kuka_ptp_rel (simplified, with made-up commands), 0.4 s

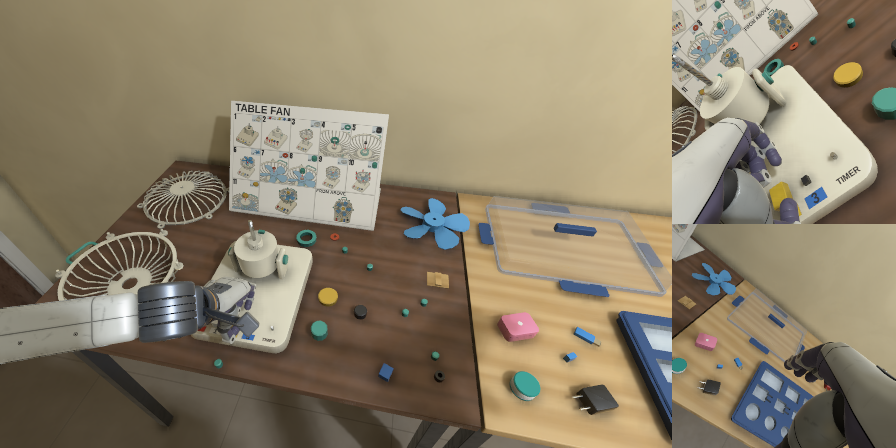R joints 96 116 -50 128 -72 91 -164, 279 -450 425, 0 0 -100, 100 0 0, 96, tips 15 -12 123, 21 106 124, 4 106 125, -13 107 122, -28 104 102. L joints 41 70 -73 131 23 -61 70, 429 252 57, 0 -1 -100, -100 6 0, 21, tips 16 -22 106, 17 -72 107, 7 -44 74, -10 -40 66, -21 -39 59. Torso joints 682. Base. Head 10 44. Camera 130 15 638, 71 13 -69, 17 -98 0

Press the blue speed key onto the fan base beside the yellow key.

R: PTP_REL {A1 0.06, A2 0.05, A3 0.19, A4 0.03, A5 0.13, A6 0.14, A7 0.03}
L: PTP_REL {A1 2.57, A2 -15.18, A3 -3.60, A4 1.00, A5 -3.67, A6 -11.89, A7 0.33}
L: GRIP(21.6)
